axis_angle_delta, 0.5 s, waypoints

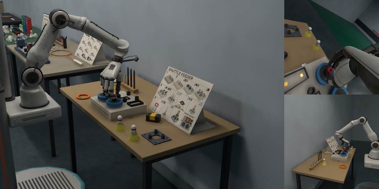R 496 -172 132, 1 1 -100, -86 -51 -2, 40, tips 22 35 177, 34 97 178, 9 97 178, -14 58 90, -31 55 83. Base. Camera -409 -1990 875, 49 80 -35, 86 -52 0

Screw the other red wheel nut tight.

position: 0.0 0.0 0.1; rotation: -0.01 0.00 1.00 61.1; gripper: 3.7; thumb: 0.0 0.5 0.0; index: -0.1 -0.1 0.0; middle: 0.0 -0.1 0.0; ring: 0.0 -0.1 0.4; little: 0.1 0.0 0.1
base: 0.0 0.0 0.0
